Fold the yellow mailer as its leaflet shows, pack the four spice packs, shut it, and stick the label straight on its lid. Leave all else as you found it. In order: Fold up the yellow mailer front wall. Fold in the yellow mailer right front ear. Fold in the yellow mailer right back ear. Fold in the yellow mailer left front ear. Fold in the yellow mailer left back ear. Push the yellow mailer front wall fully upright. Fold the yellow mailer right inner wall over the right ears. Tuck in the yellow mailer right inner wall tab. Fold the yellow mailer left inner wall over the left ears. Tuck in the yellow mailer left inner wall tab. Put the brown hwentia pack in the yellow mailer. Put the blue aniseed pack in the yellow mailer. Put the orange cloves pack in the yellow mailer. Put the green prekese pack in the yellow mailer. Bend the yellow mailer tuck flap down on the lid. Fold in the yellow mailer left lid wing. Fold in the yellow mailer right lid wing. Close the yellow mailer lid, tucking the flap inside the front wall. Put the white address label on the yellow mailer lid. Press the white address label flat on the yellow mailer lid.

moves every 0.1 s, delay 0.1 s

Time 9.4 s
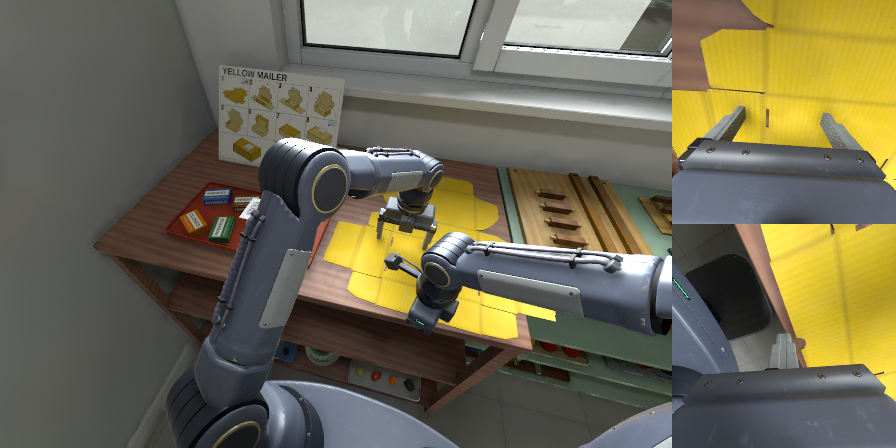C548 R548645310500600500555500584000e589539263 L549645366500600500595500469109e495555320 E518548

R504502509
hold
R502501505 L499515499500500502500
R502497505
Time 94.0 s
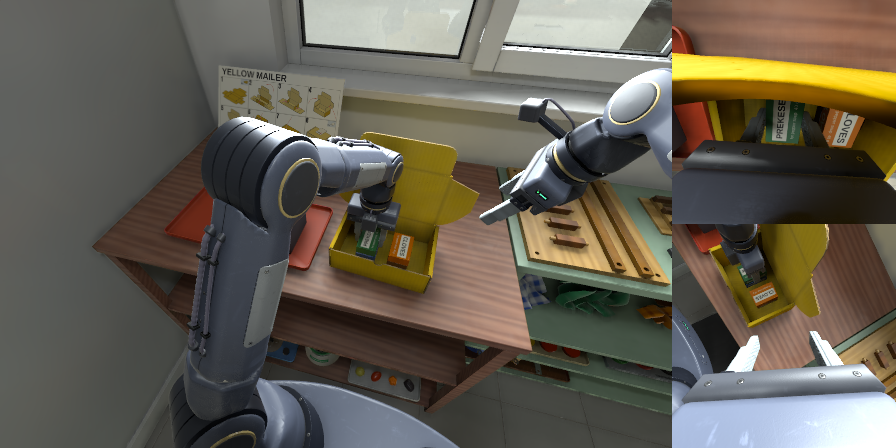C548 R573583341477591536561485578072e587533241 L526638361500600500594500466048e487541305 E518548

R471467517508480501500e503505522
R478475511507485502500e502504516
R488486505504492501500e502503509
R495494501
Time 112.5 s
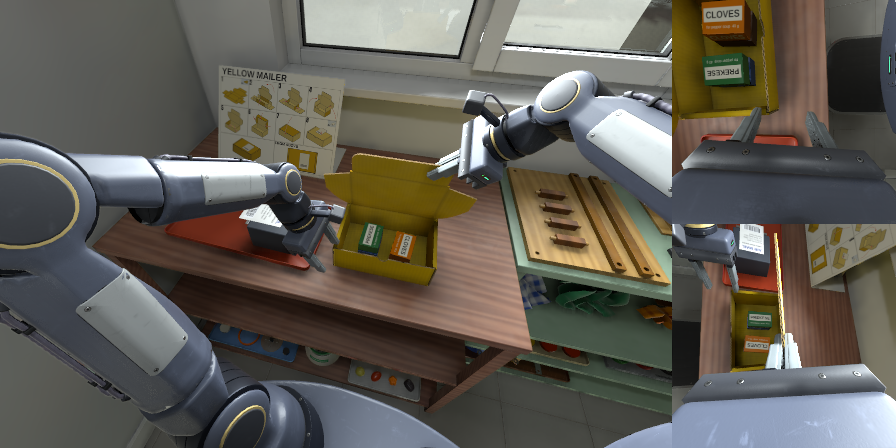C548 R552584360451576543524465590002e592538258 L501629343537593503460519410064e443533286 E518548

R502501508525501493500
R503502509525501493500
R503503510525501493500
R503503510523502494500
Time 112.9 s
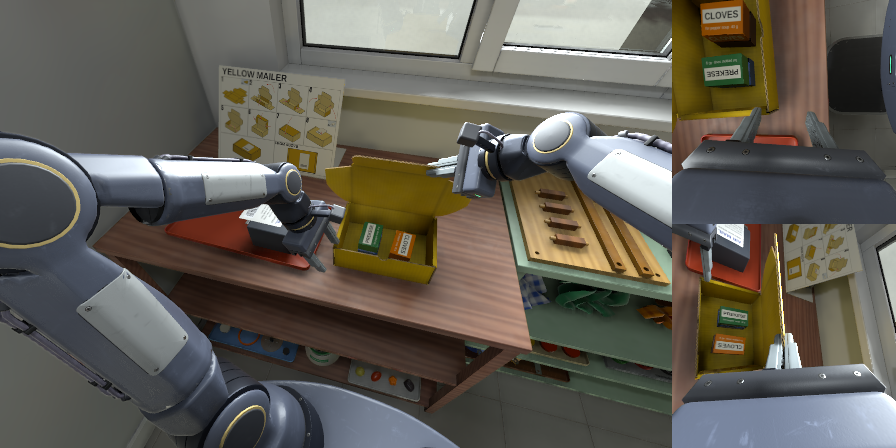C548 R552585364457561567519434573002e593537250 L501629344537593503460519410064e443533287 E518548

R502503506514502496500
R501501503506502498500
R501501501
hold
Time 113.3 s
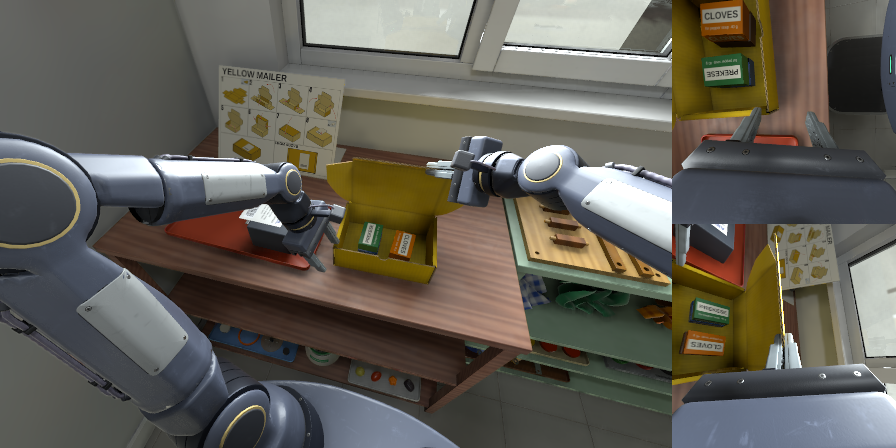C548 R553585366460550576516421560002e595537247 L501629343537593503460519410064e443533286 E518548

R501501501502501499500
R500503504510501497500
R500507506518500495500
R501510507522500494500
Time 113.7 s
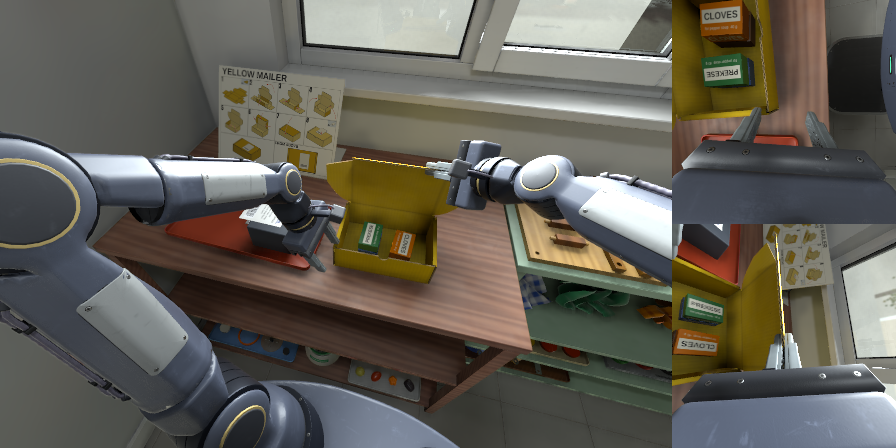C548 R553586367461543581513415551002e596538247 L501629344537593503460519410064e443533286 E518548

R502512507525501493500
R502512507526501493500
R501513507527501493500e547558532
R501513507528500493500
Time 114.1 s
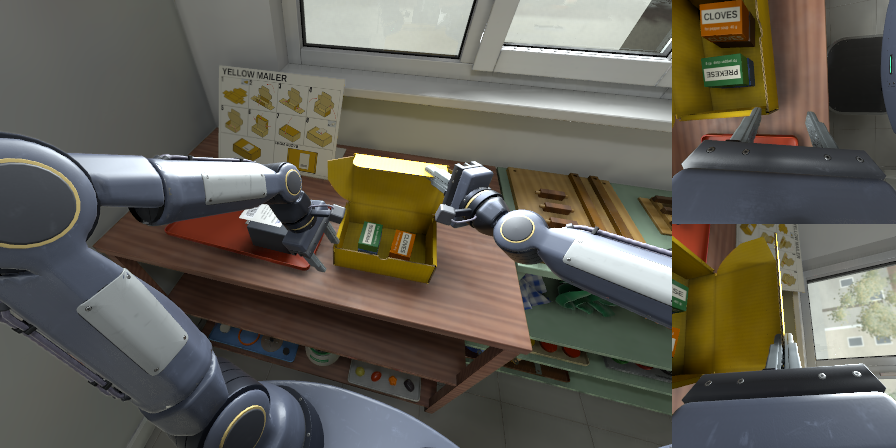C548 R554590370464507593502400509002e621560257 L501629344537593503460519410064e443533287 E518548

R501513507530500492500
R500512505528500493500
R500509503523501494500
R500507502518501496500e507550515
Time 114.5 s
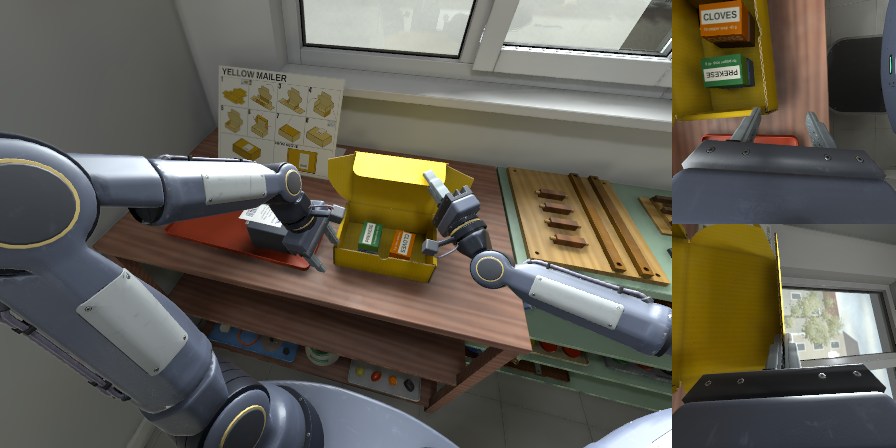C548 R554594372462472588492406467002e632591269 L501629343537593503460519410064e443533286 E518548

R500506503516501496500
R500506503514501497500
hold
R500502501501502500500
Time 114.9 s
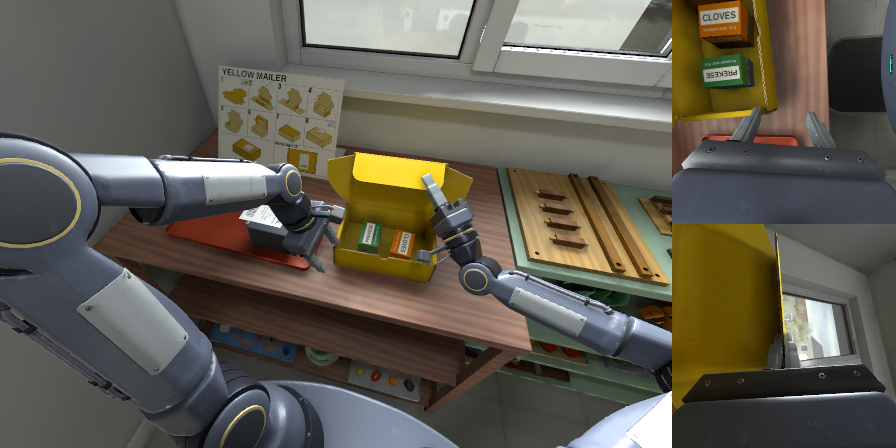C548 R554596372460457581489415449002e633604272 L501629343537593503460519410064e443533286 E518548

hold
hold
R499497499487501503500
R498493497473500506500
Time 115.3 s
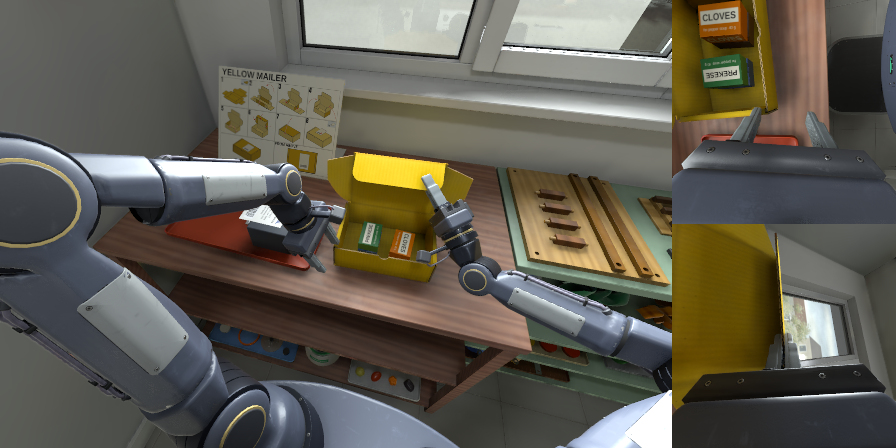C548 R554595372460459582489414451002e633605272 L501629343537593503460519410064e443533286 E518548

R497491494468499507500
R497491493468499507500
R498492493468500507500
R498492494468500506500
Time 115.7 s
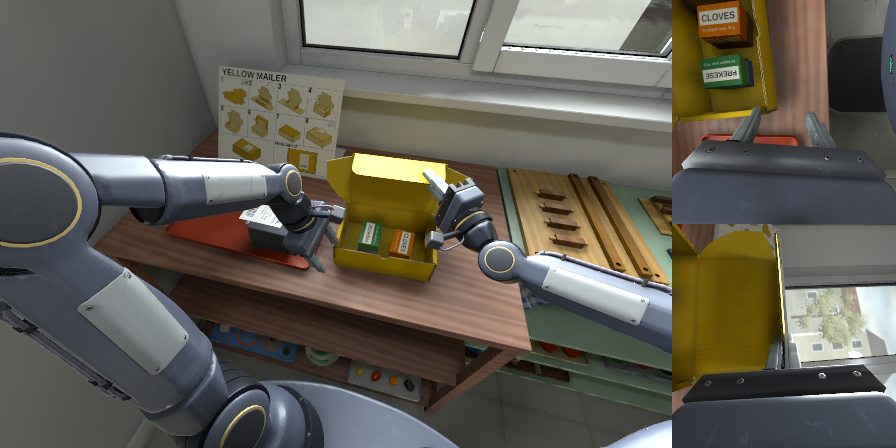C548 R553591370462501593501400501002e625566260 L501629344537593503460519410064e443533287 E518548

R498493495469500506500
R498494495473500506500
R499496496483501504500
hold
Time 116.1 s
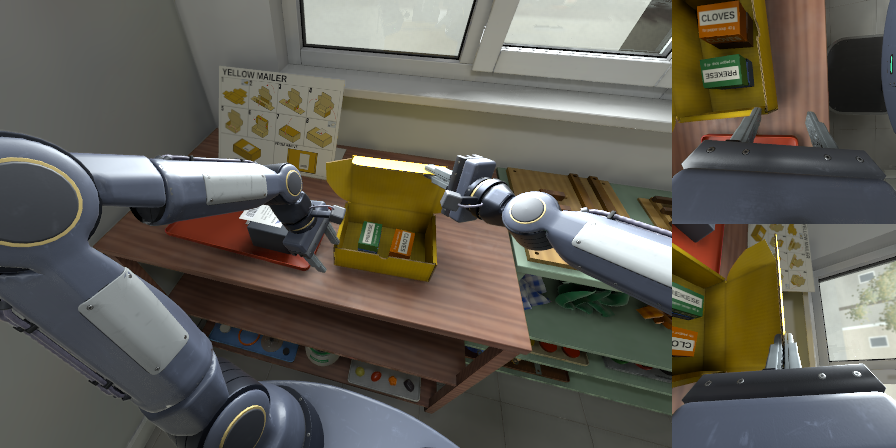C548 R553587368461531587509408537002e607544250 L501629344537593503460519410064e443533287 E518548

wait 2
R500501500500500500540
R500501500500500500540
R500501500500500500540
R500501500500500500540
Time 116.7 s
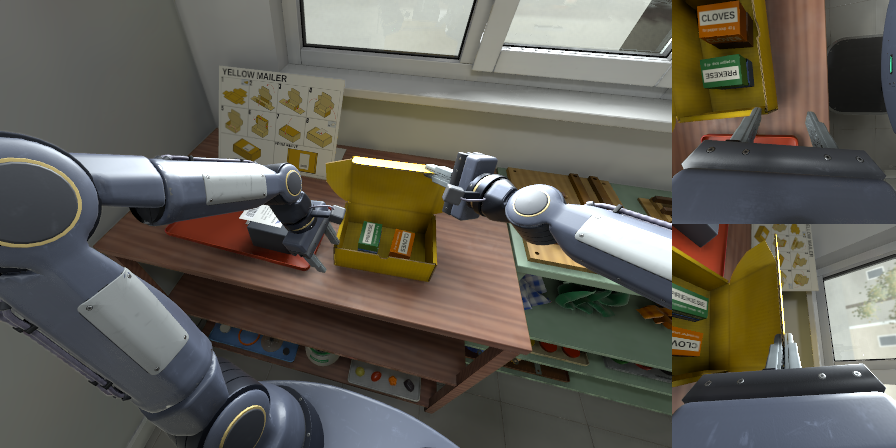C548 R553588368461531586509408538006e607544249 L501629343537593503460519410064e443533287 E518548

R499500500500500500540
R499499500500500500540
R500499500500500500530
hold
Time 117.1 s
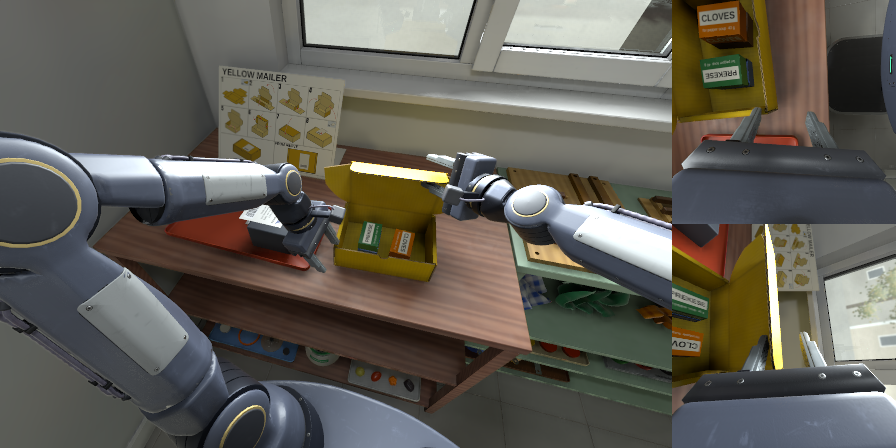C548 R553588368461532586509408538052e606544250 L501629343537593503460519410064e443533287 E518548

hold
hold
R503496490
R510491475
